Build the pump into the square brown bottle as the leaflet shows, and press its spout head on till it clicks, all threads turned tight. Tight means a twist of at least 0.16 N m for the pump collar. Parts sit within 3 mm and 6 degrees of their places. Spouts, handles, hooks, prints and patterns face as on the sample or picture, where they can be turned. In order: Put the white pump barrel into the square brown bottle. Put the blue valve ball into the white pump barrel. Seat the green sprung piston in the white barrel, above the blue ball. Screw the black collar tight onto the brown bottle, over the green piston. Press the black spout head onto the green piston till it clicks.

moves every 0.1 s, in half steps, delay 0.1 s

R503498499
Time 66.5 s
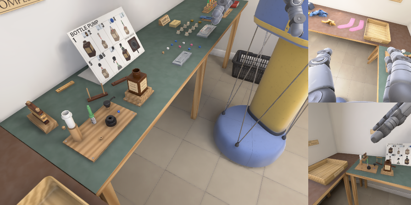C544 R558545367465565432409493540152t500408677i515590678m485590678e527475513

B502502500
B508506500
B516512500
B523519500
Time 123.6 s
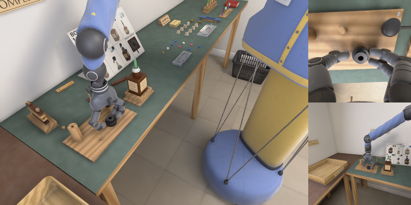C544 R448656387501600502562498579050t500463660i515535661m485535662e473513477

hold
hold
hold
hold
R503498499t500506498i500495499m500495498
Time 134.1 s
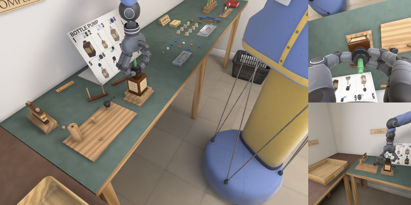C544 R476624433500600502423501436037t500470658i515529660m485530660e486504534

R503498499500508500500
hold
hold
Rt500507497i500494498m500494498
Rt500502500i500499500m500498500
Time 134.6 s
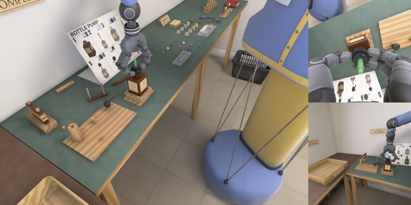C544 R476623433500600501418501442038t500469659i515530660m485530660e486502534

Rt500499500i500501500m500501500
Rt500498500i500502500m500503500
Rt500497499i500503500m500504500
Rt500496500i500504500m500504502
Rm500502500
Rt500498501i500502501m500501500
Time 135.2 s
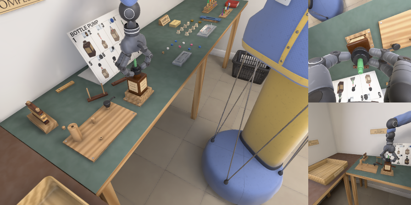C544 R476624433500600502418501442046t500465658i515533660m485535661e486502534

R503498499500494500500i500501501
R503496499500474500500
R503496499500450500500e502494501
R500496500500426500500
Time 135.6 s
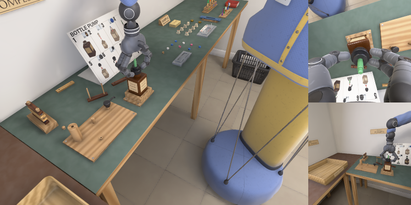C544 R476624433500600502427501432048t500464659i515535661m485535660e486502534

R500496500501410498500e502490501
R500496500501404498500
R501496498500404500500e502492496
R503498499500404500500
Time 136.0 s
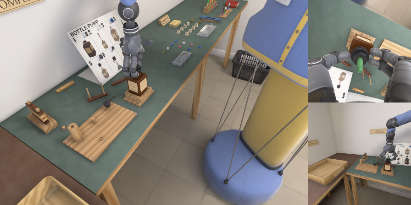C544 R475623433501600502484502401048t500464659i515535661m485535660e486500533

R503496499500404500500e502490496
R501496498501406498500
R501496498501404498500e502488496
R503500499500406500500
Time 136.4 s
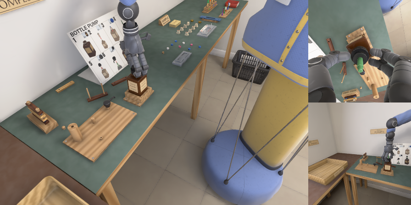C544 R475623433501600502553501415048t500464659i515535661m485535660e486497532

R501498498500404500500e502490496
R501496498500404500500
R502496496500404500500e502488496
R503498497501404498500
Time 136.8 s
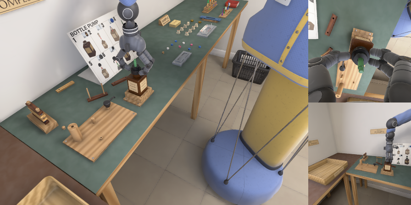C544 R475623433500600502596500472048t500464659i515535661m485535660e487494530

R503496497501406498500e500488494
R503496499500404500500
R503496499500404500500e503488499
R505498498500404500500
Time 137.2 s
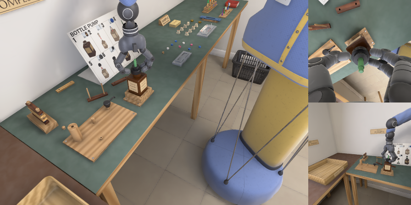C544 R475623433500600502591499542048t500464659i515535661m485535660e487491529

R503498497500404500500e502488494
R503498497501404498500
R503496499501404498500
R504496500500404500500e503488497
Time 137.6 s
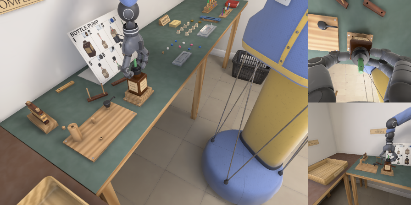C544 R475624433500600502549498587048t500464659i515535661m485535660e487488527

R504496500498404499500
R505496498501404498500e502486494
R503498499501404498500
R503496499500404500500e504486495
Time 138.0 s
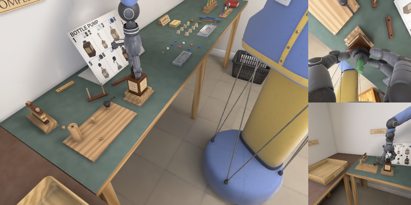C544 R475624433500600502479498598048t500464659i515535661m485535660e488485525

R504498502500406500500
R504496500500418500500e499512508
R503496499500438500500e493540523
R503498499500464500500
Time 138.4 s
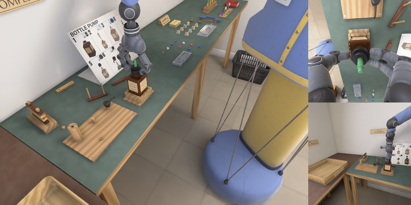C544 R476623433500600502419498558048t500464659i515535661m485535660e489483525

Re496522509
R503498497500498500500
hold
R503496499t500502500i500498499m500497500
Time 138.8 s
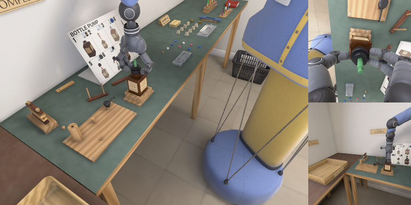C544 R476624433500600502413499549048t500464659i515535661m485535660e488487527

Rt500504500i500495499m500495500
hold
Rt500504500i500495500m500495500
Rt500501500i500495500m500495500
Rt500502499i500499499m500499499
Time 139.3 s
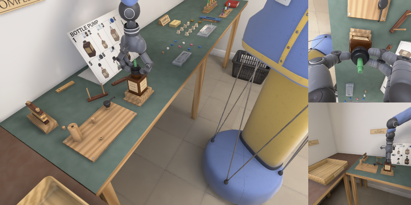C544 R475623433500600502413499549040t500468659i515530660m485530661e488487528

Rt500505497i500497498m500497498
Rt500509496i500495497m500495497
R503498499500502500500t500510496i500493497m500493497
R503496497500518500500i500493498e495528511
R503496499500540500500m500493498e494542519
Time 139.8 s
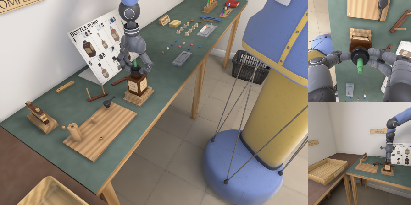C544 R476624433500600502414499551038t500469658i515530659m485529660e488488528

R500498500500564500500
R501498498499584502500i500493498
R503498497501594503500
R503498497502596501500e496518505
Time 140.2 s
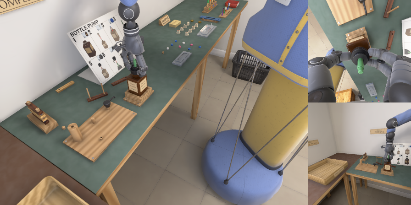C544 R475624433500600502451498587037t500469658i515529660m485529660e487494530

R501498498500596500500
R500498500499594502500e501502503
R502498501499592502500e502494501
R503498499499592502500
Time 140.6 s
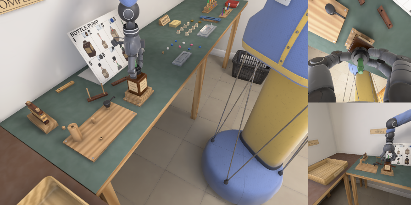C544 R475624433500600502520498598037t500469658i515529660m485529660e486496530

R502498501500594500500
R500498500500596500500e500514506
R500498500501596503500
R502498501501596503500
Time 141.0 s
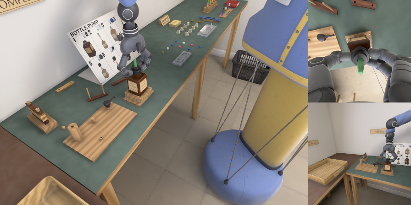C544 R475624433501600502573498568037t500469658i515529660m485529660e486498531

R502498501499596502500e501516509
R502498501499596502500
R502498501499598502500
R502498501499596502500e501516509
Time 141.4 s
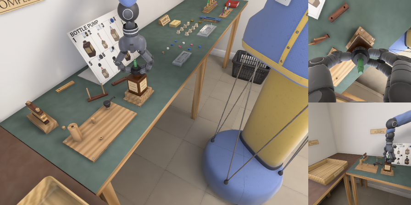C544 R475624433500600502600499503037t500469658i515529660m485529660e486500532

R502498501501596503500
R502498501502596501500
R503498499499596502500e501514509
R503498499499596502500
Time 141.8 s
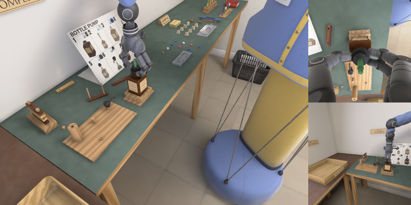C544 R475624433501600502571501430037t500469658i515529660m485529660e486503533

R504498500501596503500
R504498500502596501500e498512504
R503498499502596501500
R503498499501596503500e500512506
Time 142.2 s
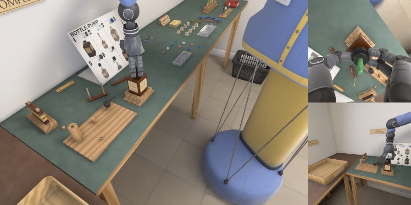C544 R475624433501600502507502400037t500469658i515529660m485529660e486506534

R504498500501598503500
R504498500500596500500e500510504
R503498497500588500500e500500500
R503498497500572500500e502474490
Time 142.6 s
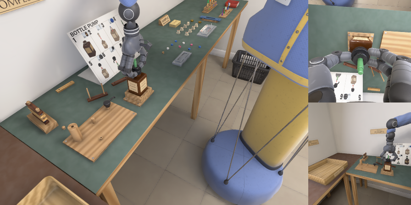C544 R475624433501600502440502420037t500469658i515529660m485529660e486508535

R503498497500550500500e504464491
R503498499502526501500
hold
R502498501500500500500
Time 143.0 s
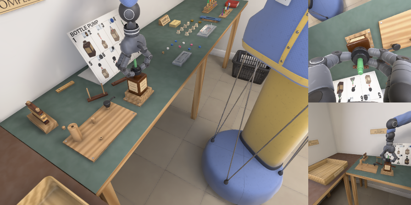C544 R476624433500600502418501442037t500469658i515529659m485529660e486502533

hold
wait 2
Rt500505499i500495499m500495499
Rt500501500i500499500m500499500
Rt500499500i500501500m500501500
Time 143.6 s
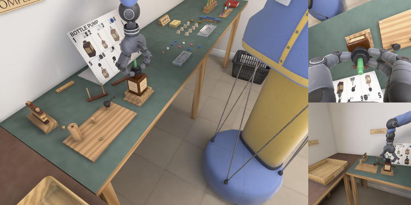C544 R476624433500600502418501442037t500469658i515529660m485529660e486502533

Rt500498500i500503500m500503500
Rt500497500i500504500m500504500
Rt500496500i500504501m500504500
hold
Rm500502501
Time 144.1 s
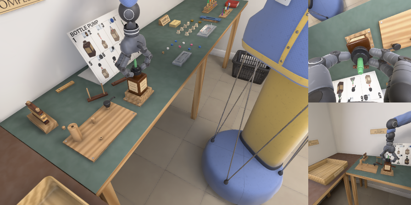C544 R476624433500600502418501442047t500465659i515534660m485534660e486502533

R503496497500492500500
R503496499500472500500t500500501
R503496499500448500500e502492501
R502496501500424500500
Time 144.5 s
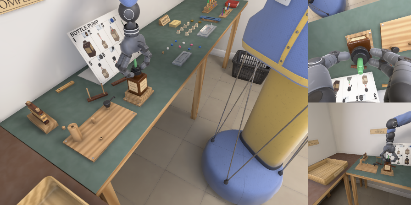C544 R476624433500600502427501431049t500464659i515535661m485535661e486502533

R501494498500408500500
R501496498501404498500e501490498
R501498498501406498500
R501498498500406500500e502490496
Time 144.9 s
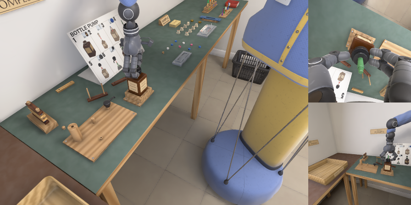C544 R475624433500600502477502403049t500464660i515535661m485535661e486499533

R503498499500404500500
R503496499500402500500e503490499
R503496499501404498500
R501496498501406498500e502488496
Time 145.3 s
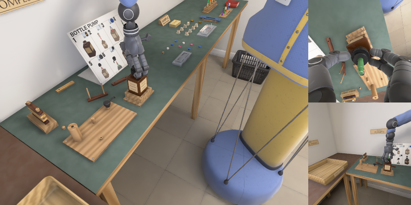C544 R475624433500600502555501416049t500464660i515535661m485535661e486497531

R501498498500406500500
R501498498500404500500e502488496
R503496497500404500500
R503496497500404500500
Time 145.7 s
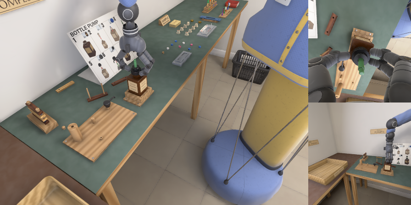C544 R475624433500600502596500473049t500464660i515535661m485535661e487494530

R503498497501404498500e500488494
R503498499501404498500
R502496496500404500500e502486494
R503496499500404500500
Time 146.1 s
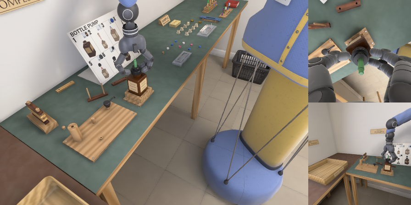C544 R475624433501600502594499535049t500464660i515535661m485535661e487490528

R505496498500404500500e502488494
R505498498500404500500
R503496497501404498500e502488496
R503496499501404498500
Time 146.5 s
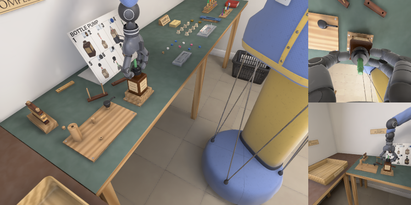C544 R475624433500600502539498592049t500464660i515535661m485535661e487487526

R504498500500404500500e503486497
R504498500500406500500
R504496500501404498500e503484497
R504498500501404498500
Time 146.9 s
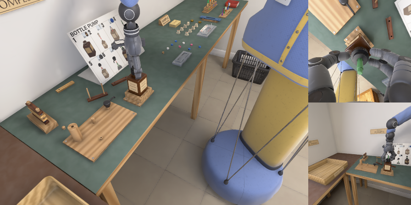C544 R475624433500600502469498595049t500464660i515535661m485535661e488484525

R503496499498406499500
R503496499500420500500e499514513
R503496499500440500500e494538521
R503498499501466498500
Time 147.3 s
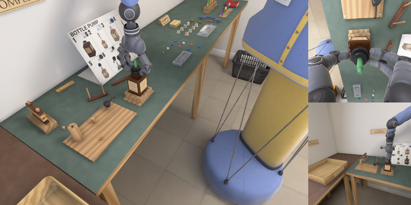C544 R476624433500600502418499558049t500464660i515535661m485535661e489482525

R502498501500488500500
hold
hold
Rt500503499i500497499m500497499
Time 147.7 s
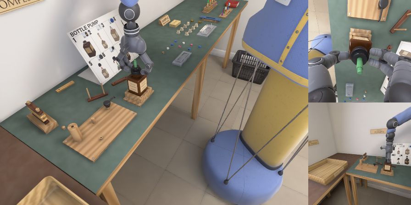C544 R475624433500600502413499549049t500464660i515535661m485535661e488486526

R503498499t500505499i500495499m500495499
Rt500504499
Ri500495500m500495500
Ri500499500m500495500
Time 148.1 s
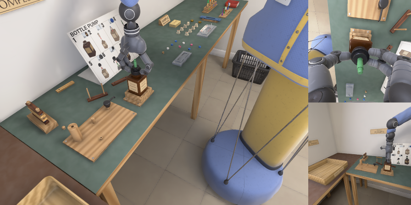C544 R476624433500600502413499549042t500467659i515531660m485531660e488486526

Ri500501500m500495500
Rt500503499i500498499m500499499
Rt500506498i500495498m500497498
R503498499500502500500t500507498e498514506
R503498499500520500500m500496498e494538515
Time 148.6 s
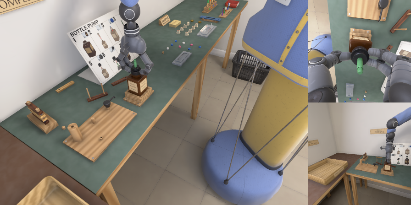C544 R476624433500600502413499549039t500468659i515530660m485529660e488486526

R503498499500542500500t500507497m500495498e494548521
R501498498500568500500i500494498
R501498498501586503500t500508497m500494498
R502498496501594503500t500509497i500493498m500493498
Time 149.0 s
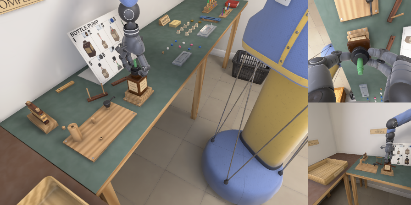C544 R475624433500600502438499578038t500469658i515530659m485529660e487493529

R503498499500598500500e498518506
R501498498500596500500
R501498498499598502500m500492497
R502498501501596503500e500510506
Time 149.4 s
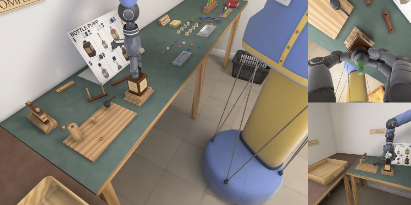C544 R475624433500600502496498600037t500469658i515530660m485529660e486496530

R502498501499594502500e502496496
R501498498499594502500
R502498501500596500500e500512506
R502498501500596500500
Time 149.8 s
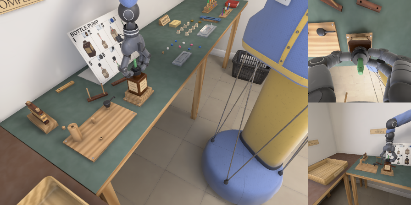C544 R475624433500600502569498572037t500469658i515529660m485529660e486497531

R500498500501596503500
R502498501501598503500e499516508
R502498501499598502500
R502498501499598502500e501514509
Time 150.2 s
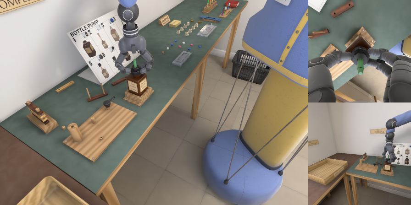C544 R475624433501600502600499508038t500469659i515529660m485529660e486499531

R502498501501596503500
R502498501501596503500
R502498501499590502500e501514507
R502498501499580502500
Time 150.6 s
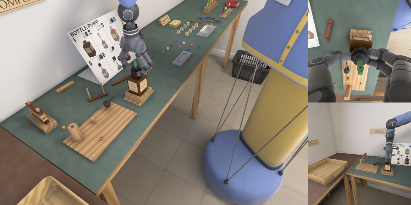C544 R475625433500600502580501440038t500469659i515529660m485529660e486502533

R504498502502568501500
R504498500502560501500e499504502
R503498499499546502500e503490499
R501498498499536502500
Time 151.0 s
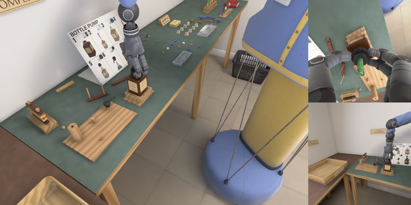C544 R475625433501600502544502410037t500469658i515529660m485530660e486504533

R502498501500530500500
R502498501500524500500
R501498498502514501500
R501498498
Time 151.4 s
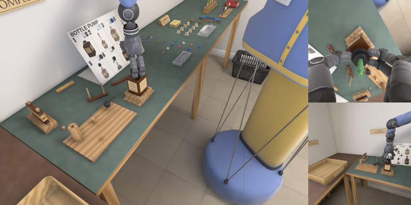C544 R475625434501600501526501403037t500469658i515529660m485530660e486503534

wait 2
Rt500504498i500497499m500495498
Rt500500499i500499500m500499500
Rt500498500i500502500m500501500
Rt500497500i500503500m500503500
Rt500497500i500505500m500504501
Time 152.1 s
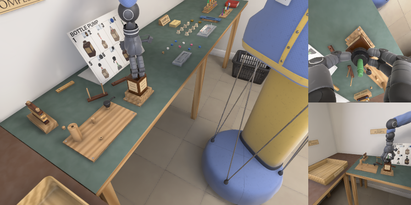C544 R475625433501600502525502403040t500468658i515530660m485531660e486503533

Rt500497501
Ri500503500
Ri500502501
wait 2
Rt500504499i500495499m500495499
Ri500495499
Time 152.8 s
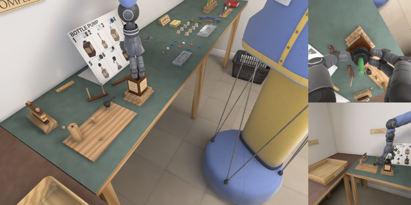C544 R475625433501600502525502403048t500464659i515535661m485535661e486503533

hold
Rt500506500i500499500m500495500
Rt500501500m500499500
Rt500503499i500497499m500497499
Rt500506497i500494498m500495497
Rt500509496i500492497m500492497
R503496499500512500500
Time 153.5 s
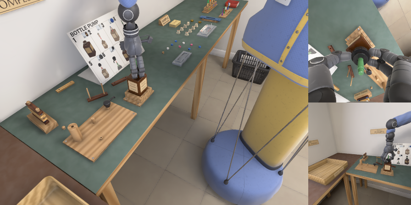C544 R475625433501600502525502403039t500469658i515531660m485530660e486503533

R503496499499534502500i500492498e501506507
R503496499499548502500t500509497
R504496500499552502500m500492497
R504496500500552500500e501506503
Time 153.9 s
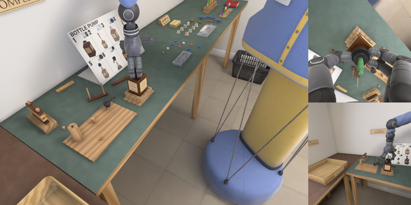C544 R475625433500600502504502400038t500470658i515530660m485530660e486503534

R503498497500554500500e501496498
R501498498500544500500e502490496
R503496499500522500500
hold
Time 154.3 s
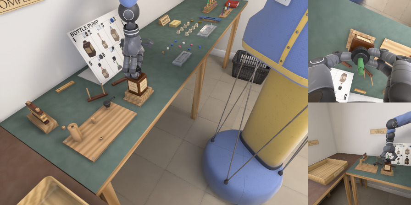C544 R475625433501600501469502405037t500470658i515530660m485530660e486502533

hold
Rt500506498i500494498m500494499
Rt500502499i500498499m500498499
Rt500499500i500501500m500501500
Rt500498500i500502500m500502500
Rt500497500i500504500m500503500
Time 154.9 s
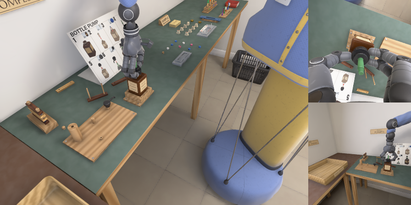C544 R475625433501600501467502406040t500468659i515531660m485531660e486502534

Rt500496500i500504501m500504501
hold
hold
Rt500499501
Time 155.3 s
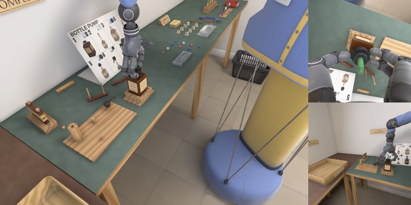C544 R475625433501600502467502406048t500464659i515535661m485535661e486502533

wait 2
R503486499t500504499i500495498m500495499
R503470499i500495499
R503446499i500496499e511464505
R503428499501498503500t500502500i500499500m500499500e519432501
